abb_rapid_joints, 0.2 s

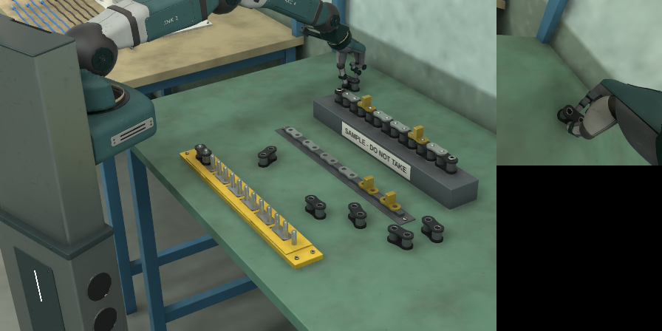R joints 8 77 43 23 1, 832 -99 32, 0 1 -100, 99 -17 0, 14, tips 15 26 124, 15 67 126, 6 44 74. Torso joints 743. Base. Camera -861 -1266 950, 64 59 -50, 66 -75 -5
MoveAbsJ [8.5,76.9,43.4,22.6,1.4], vmax, fine, tool0;
g_MoveTo 14.5;
Set_thumb [15.1,25.9,124.1];
Set_index [15.0,67.2,125.6];
Set_middle [6.3,43.6,74.0];
Set_torso [742.9];
Set_base [0.0,0.0,0.0];

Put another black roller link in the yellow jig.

MoveAbsJ [8.5,76.9,43.5,22.5,1.4], vmax, fine, tool0;
g_MoveTo 10.1;
Set_thumb [15.2,29.3,125.1];
Set_index [14.9,65.6,125.7];
Set_middle [5.7,43.6,74.2];
Set_base [0.1,0.0,0.0];
